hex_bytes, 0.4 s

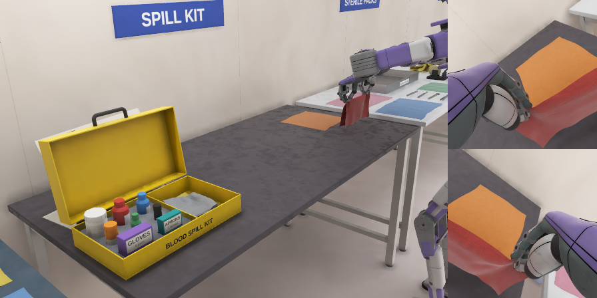R 688 490 2070, -5 100 4, -73 -7 68, 0, tips 17 41 123, 26 51 125, 9 52 125, -10 44 56. L 557 490 1926, -5 100 4, 73 6 -68, 0, tips 16 -44 122, 25 -55 124, 5 -53 123, -10 -43 55. Base. Camera 649, -1 35 94, 100 4 0

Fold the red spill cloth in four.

800800800800800800FFF800800800800800800800800800800800800800800800800800800FFF800800800800800800800800800800800800800800800
